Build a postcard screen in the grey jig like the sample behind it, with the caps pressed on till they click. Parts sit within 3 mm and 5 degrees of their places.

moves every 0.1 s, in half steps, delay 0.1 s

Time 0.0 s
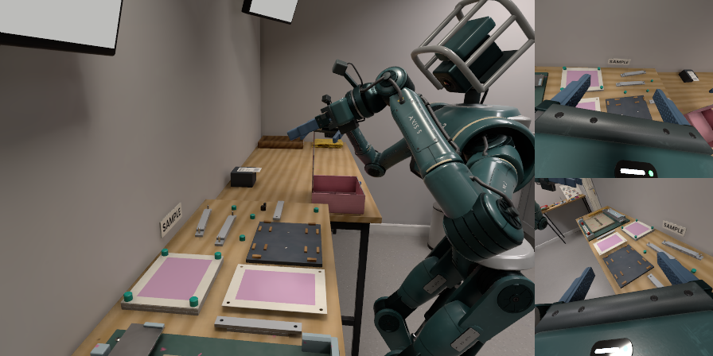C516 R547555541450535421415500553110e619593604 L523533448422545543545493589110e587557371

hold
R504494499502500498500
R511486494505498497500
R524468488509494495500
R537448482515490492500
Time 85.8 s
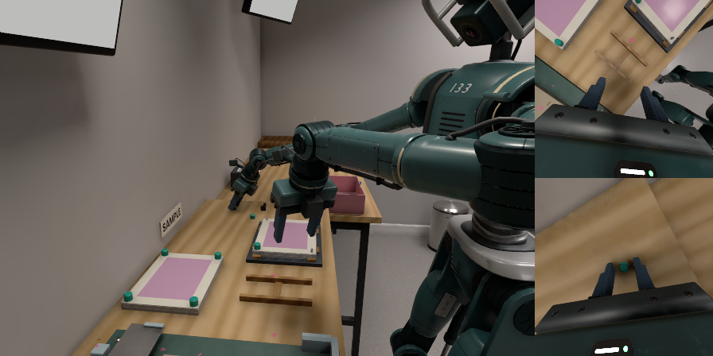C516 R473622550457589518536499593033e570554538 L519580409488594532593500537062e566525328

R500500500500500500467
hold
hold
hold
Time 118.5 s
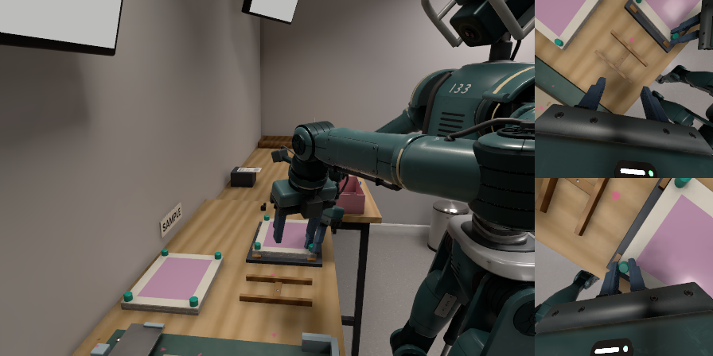C516 R535613456476595481437500578017e577566537 L519580409488594532593499537062e566525328

hold
hold
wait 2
R500494500
R500486500
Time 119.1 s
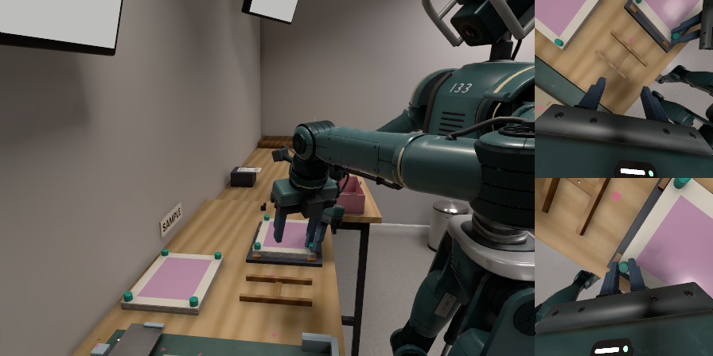C516 R535612456476595481437499578017e577565537 L519580409488594532593500537062e566525328

R498484500
R500486500
R500490500
hold
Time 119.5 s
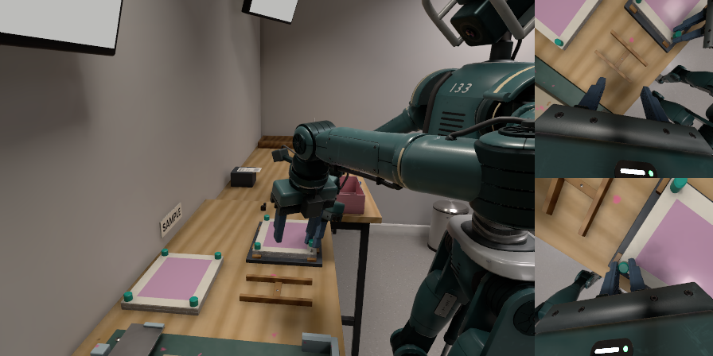C516 R535609456476595481437499578017e576564537 L519580409488594532593499537062e566525328

hold
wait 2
R500506498
R500512498
R500516498
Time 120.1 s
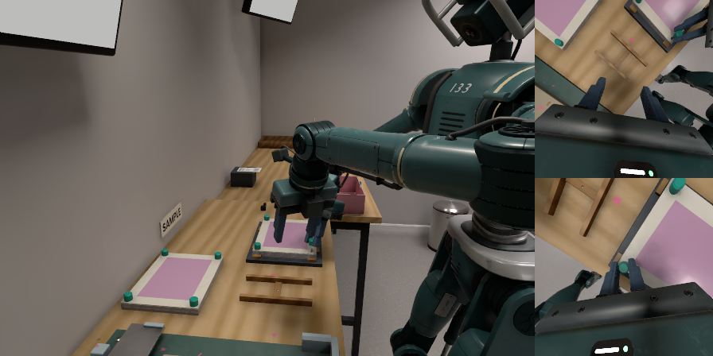C516 R535610456476595481437499578017e577565537 L519580409488594532593499537062e566525328

R498518500
R500518500
R500514500500500500513
R500508500
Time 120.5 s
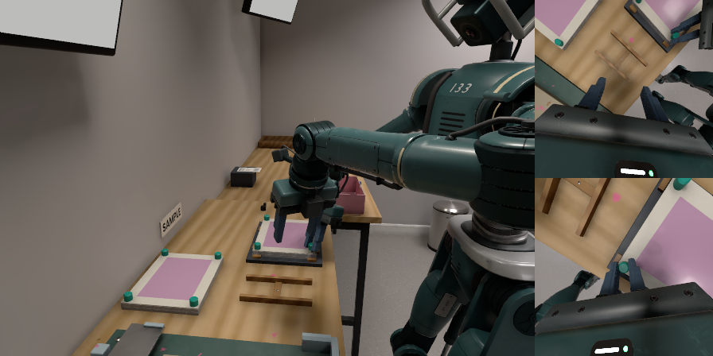C516 R535613456476595481437500578017e577566537 L519580409488594532593500537062e566525328

hold
hold
R500498500
R500490500
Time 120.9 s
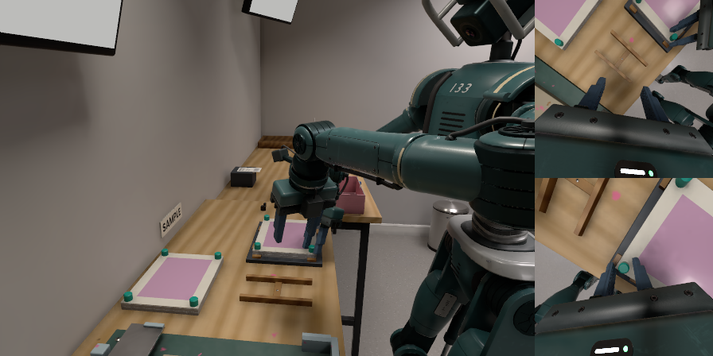C516 R535614456476595481437499578030e577566537 L519580409488594532593499537062e566525328

R500478500
R498474498
R496476497
R498484498
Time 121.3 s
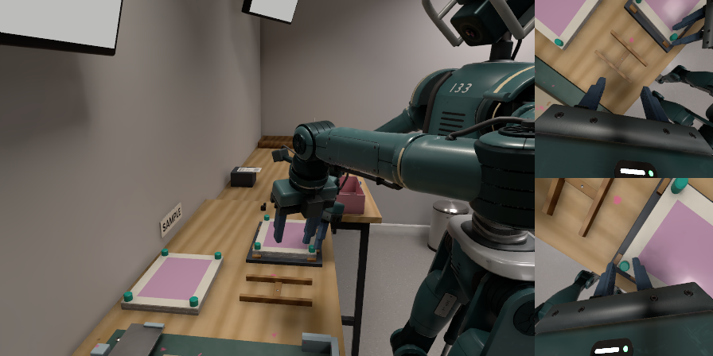C516 R535609456476595481437499578030e576564537 L519580409488594532593499537062e566525328

hold
hold
R498500500500500502470
hold
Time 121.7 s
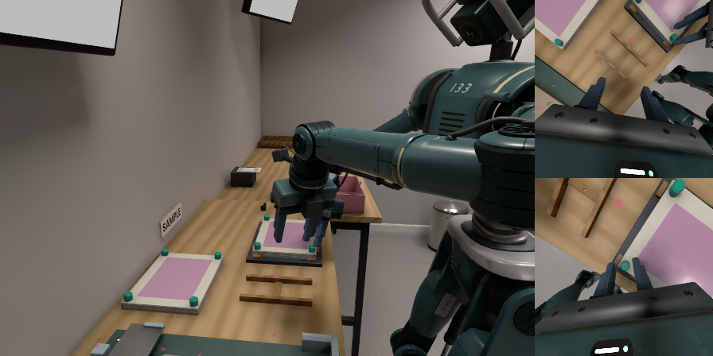C516 R534608456476595481437499578027e576564536 L519580409488594532593499537062e566525328

hold
hold
hold
hold
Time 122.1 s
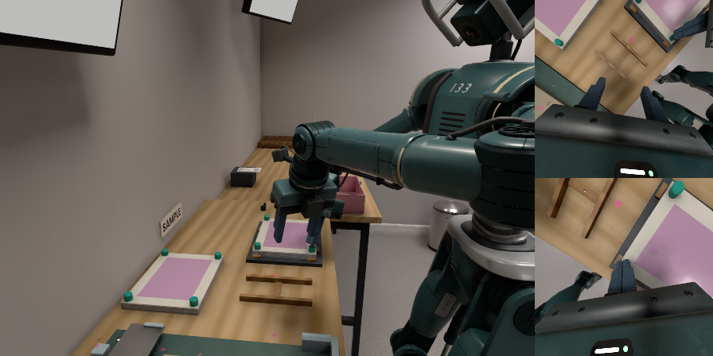C516 R534608456475595481438499578000e576564537 L519580409488594532593499537062e566525328

R500502500
R500508500
R500516500
R502524500
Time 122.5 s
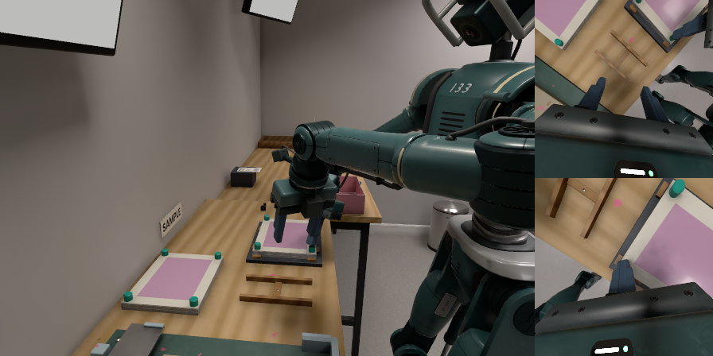C516 R534610456475595481437499578000e576565536 L519580409488594532593499537062e566525328

R504530503
R503540505500500498500
R503546505
R505548505
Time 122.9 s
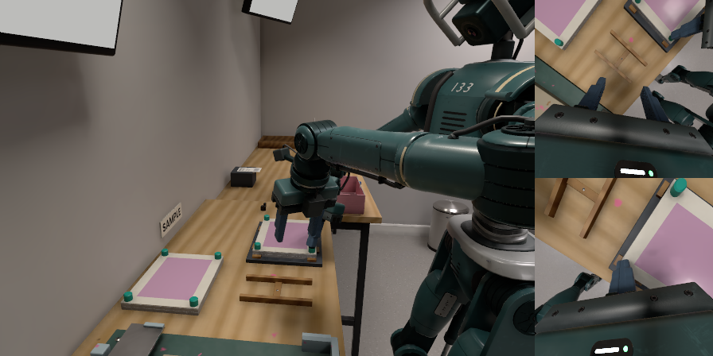C516 R534610456473594480437499578000e577565537 L519580409487594532593500537062e566525328

hold
hold
hold
R504532503e500502498
R502518502
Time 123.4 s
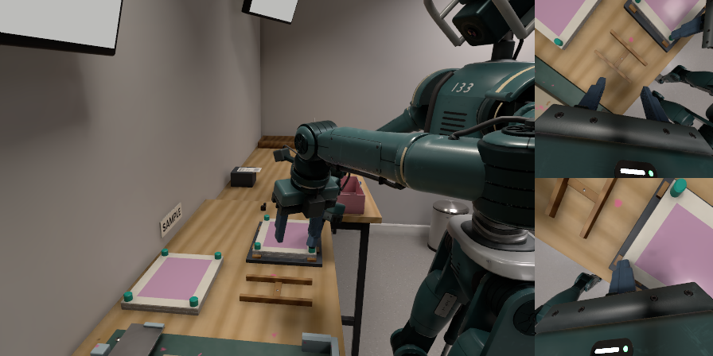C516 R534610456473594480437499578000e577565537 L519580409487594532593500537062e566525328

R502504500
R500490500
R500488500
R500492500500500500530
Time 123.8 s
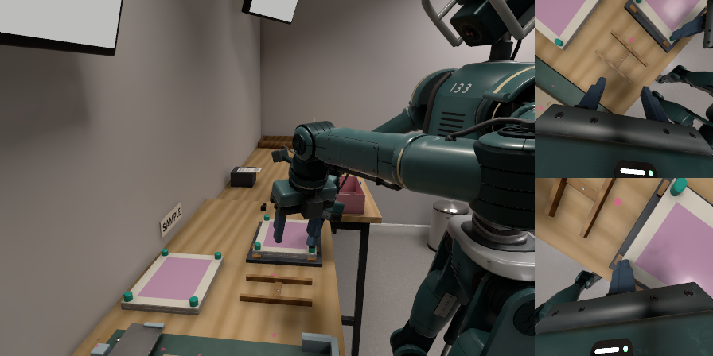C516 R534609456475595481437499578000e576563537 L519580409488594532593499537062e566525328

hold
R500500500
hold
hold
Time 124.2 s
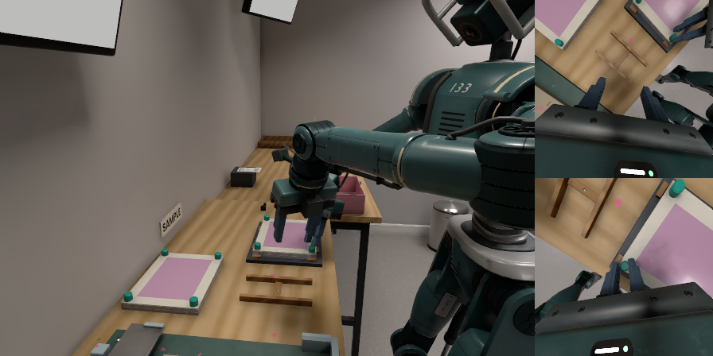C516 R535608456475595481437499578025e576563537 L519580409488594532593500537062e566525328

hold
R500502500
R502508502
R506516503
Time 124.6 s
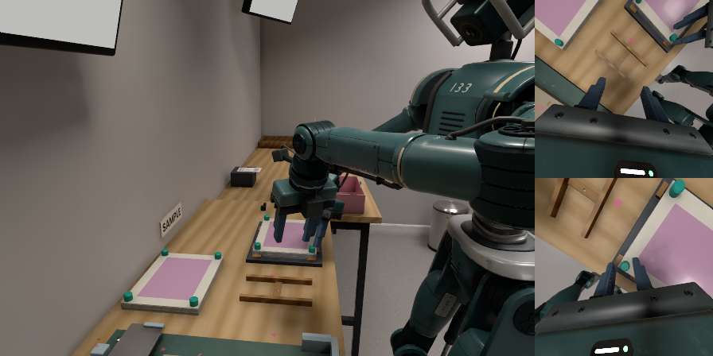C516 R535609456475595481437499578030e576563537 L519580409488594532593499537062e566525328

R504520503
R502520502
R500512502
hold
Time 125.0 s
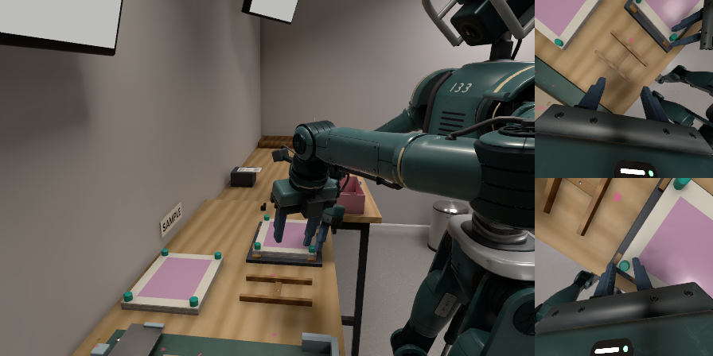C516 R535613456476595481437499578030e577565537 L519580409488594532593499537062e566525328

hold
R500502500500500500470
hold
R500500500
hold
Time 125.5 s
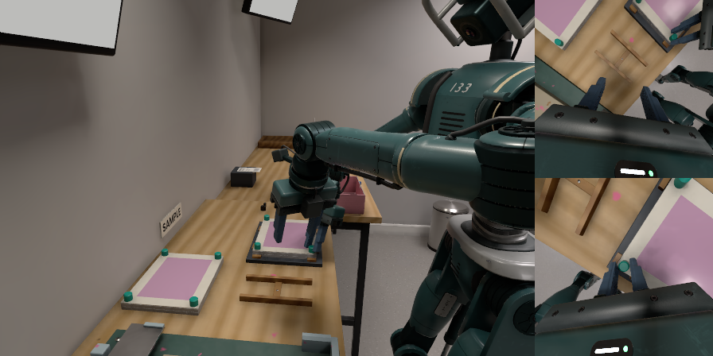C516 R535613456476595481437499578018e577565537 L519580409488594532593499537062e566525328

hold
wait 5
R500496500
R500492500
R500492500
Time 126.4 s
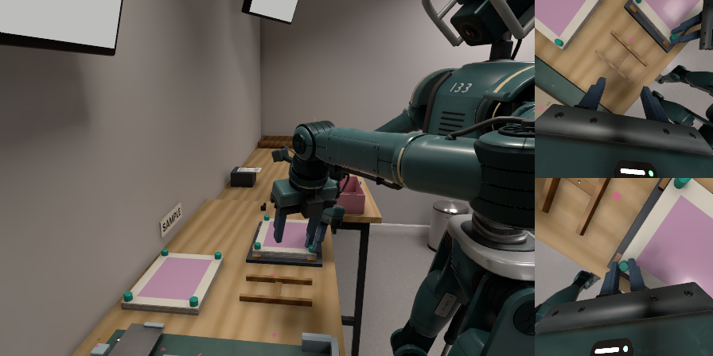C516 R535612456476595481437499578017e577565537 L519580409488594532593499537062e566525328

R500494500
hold
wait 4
R500502500
R500506500500500500516
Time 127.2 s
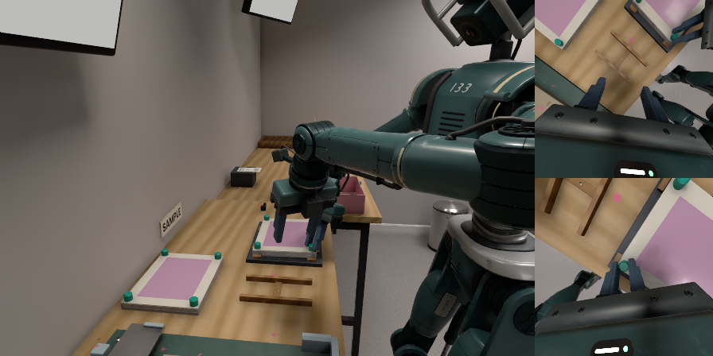C516 R535612456476595481437500578017e577564537 L519580409488594532593499537062e566525328

hold
R500502500
hold
R500498500
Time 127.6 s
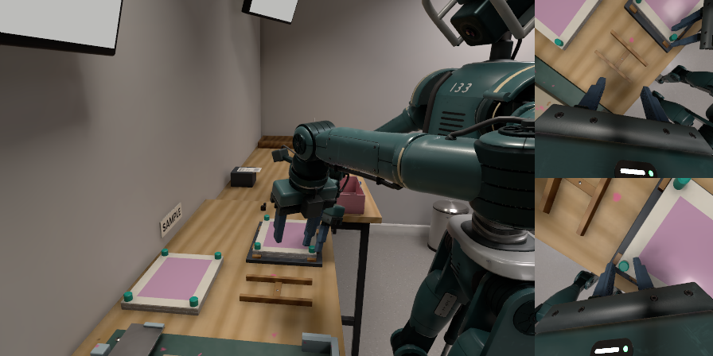C516 R535612456476595481437500578033e577565537 L519580409488594532593500537062e566525328

R500488500
R500472500
R500446500
R504424503500500500527
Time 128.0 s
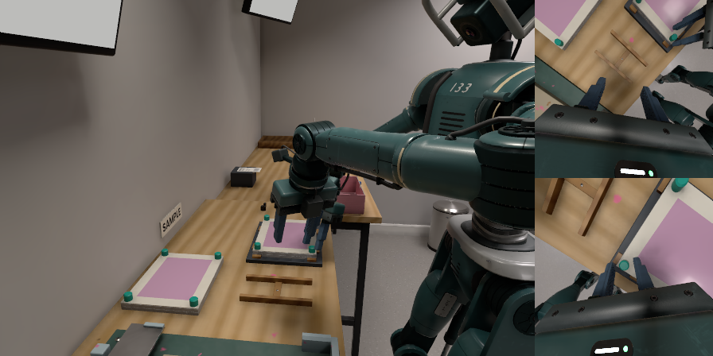C516 R535608456476595481437500578033e575563538 L519580409488594532593499537062e566525328

R521414518
R541418535
R554430543
R554446543
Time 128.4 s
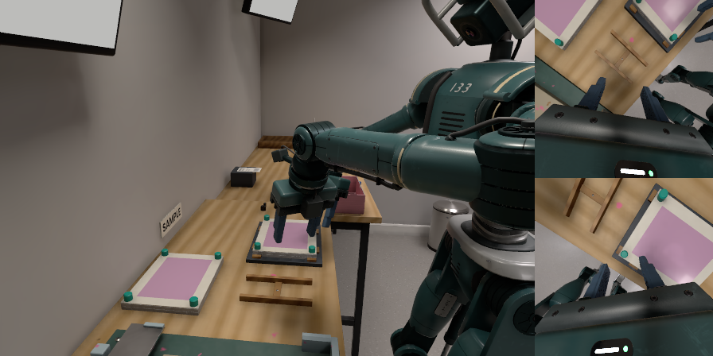C516 R541591461475595481438499578060e576556544 L519580409488594532593499537062e566525328

R542464531500500498500
R529478521
R515492510
hold
